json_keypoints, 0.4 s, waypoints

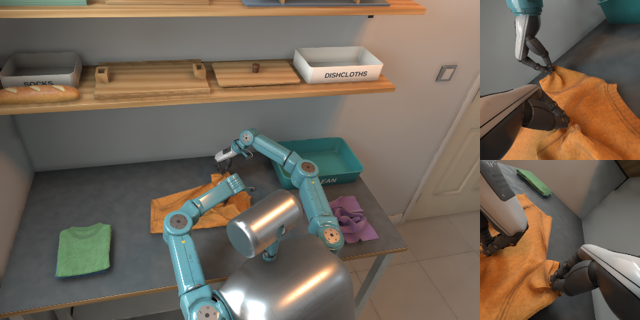R 732 -211 864, 1 0 -100, 58 81 0, 0, tips 13 42 124, 22 47 125, 2 50 125. L 610 -142 825, -1 -1 -100, -98 20 1, 0, tips 13 -46 125, 22 -49 125, 3 -47 126. Base. Camera -243 492 1950, 59 -48 -64, -59 -81 7
{"right": {"points": [731.7, -210.6, 984.3, 726.7, -218.8, 864.3, 738.3, -202.5, 864.4], "thumb": [12.6, 42.3, 124.2], "index": [21.8, 47.3, 124.7], "middle": [1.6, 49.8, 125.1]}, "left": {"points": [610.6, -141.2, 945.2, 599.8, -140.2, 825.2, 619.4, -144.2, 825.1], "thumb": [13.4, -45.8, 124.5], "index": [21.7, -48.6, 125.1], "middle": [3.2, -47.4, 125.8]}, "base": [0.0, 0.0, 0.000]}

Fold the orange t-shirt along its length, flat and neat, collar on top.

{"right": {"points": [731.9, -210.8, 984.5, 726.9, -219.0, 864.4, 738.5, -202.7, 864.5], "thumb": [19.4, 76.7, 106.0], "index": [17.4, 24.5, 112.4], "middle": [5.2, 38.5, 119.2]}, "left": {"points": [616.5, -147.0, 948.0, 605.7, -146.0, 828.1, 625.3, -150.0, 827.9], "thumb": [20.1, -81.3, 105.8], "index": [18.1, -25.0, 112.5], "middle": [5.0, -34.7, 118.1]}, "base": [-0.1, -0.2, 0.000]}
